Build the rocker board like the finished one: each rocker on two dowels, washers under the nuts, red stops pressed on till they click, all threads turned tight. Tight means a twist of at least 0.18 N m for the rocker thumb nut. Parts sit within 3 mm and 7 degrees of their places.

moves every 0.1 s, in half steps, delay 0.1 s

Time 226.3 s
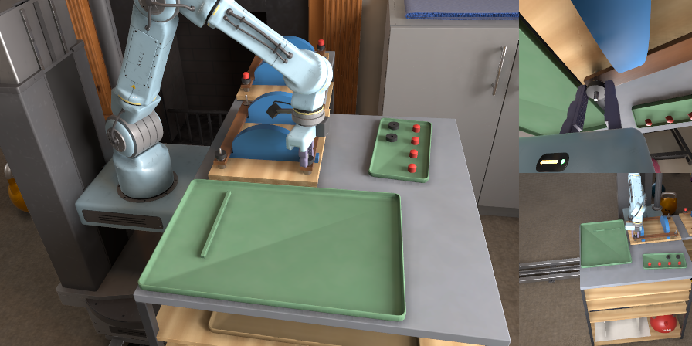C535 R519652474501600500550500586025e450561491

R510502485500608500500
R508502485500608500500
R505502482500608500500
R503502482500608500500
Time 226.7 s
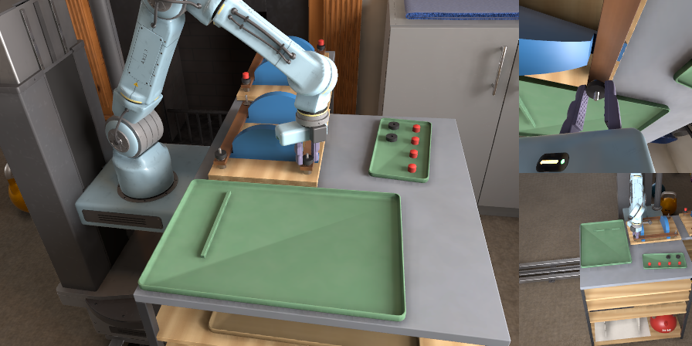C535 R521652472500600500598500521025e453562495

R498502484500600500500
R498502486500582500500e503502505
R498502488500564500500
R497502490498548500500
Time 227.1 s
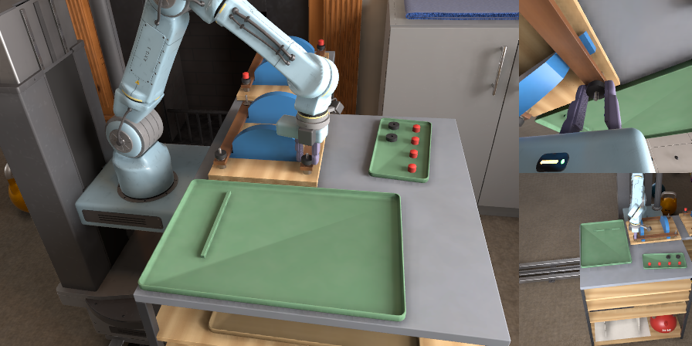C535 R521652470501600500586500450025e455562498

R497502492498534500500
hold
R499502494500506500500
hold
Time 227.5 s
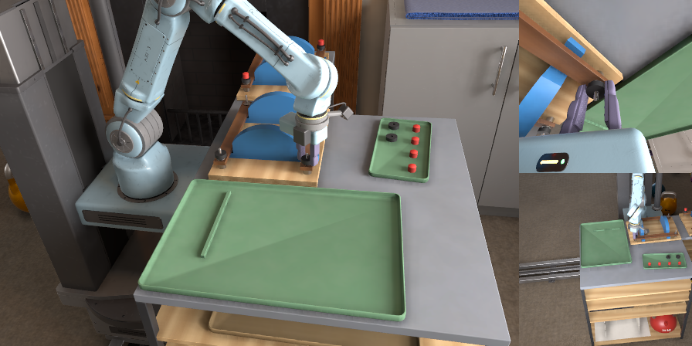C535 R520652469501600500572500430025e455562499

hold
R500500500500500500500
hold
hold
hold
R500500500
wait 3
R500500500500500500510
R500500498500502500508
